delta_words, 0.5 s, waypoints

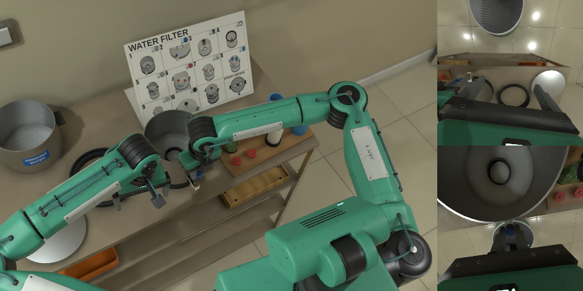R 63 1242 706, 0 100 1, 86 -1 51, 21. L -81 1117 555, 0 100 0, -93 0 -36, 110. Base. Camera 1374, 8 84 54, 100 -10 0

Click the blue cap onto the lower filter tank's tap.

R left 2 down 20 near 1 close 20 L right 0 B500500500
